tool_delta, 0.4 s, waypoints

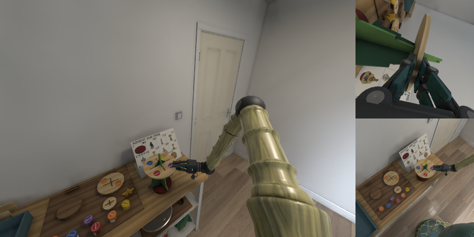R -20 627 620, -100 -2 7, 2 -100 0, 9. Camera 828, 0 40 92, 100 0 0

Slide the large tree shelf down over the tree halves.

R500453500508500500511
